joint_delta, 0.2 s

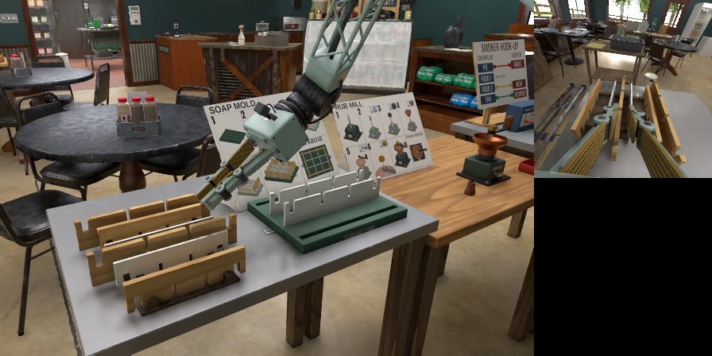R joints 8 51 95 63 66 38, 857 167 137, 0 82 -57, 100 1 0, 23. Torso joints 146. Base. Camera 117 481 510, 78 -49 -38, -52 -85 1

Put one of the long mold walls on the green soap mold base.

R464498515531476497499
